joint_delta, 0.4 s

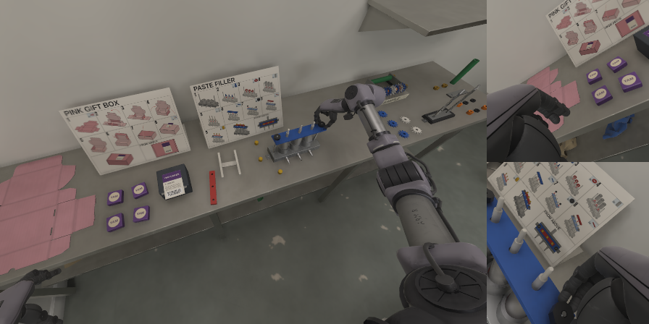R joints 30 53 60 66 -69 -36, 521 -665 148, 0 0 -100, 98 17 0, 26, tips 14 21 124, 22 64 125, 5 61 126, -11 40 66, -27 38 60. L joints 2 39 134 31 -92 26, 444 359 216, 0 0 -100, -100 0 0, 96, tips 15 12 123, 26 -105 124, 5 -106 125, -16 -106 122, -40 -102 103. Torso joints 526. Base. Head -34 58. Camera 218 -38 776, 44 -30 -85, -56 -83 0

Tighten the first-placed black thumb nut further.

R392494642301569919478t505541484i498479491m500482490r500500497l500500498 L500499500499500499500 B500500500
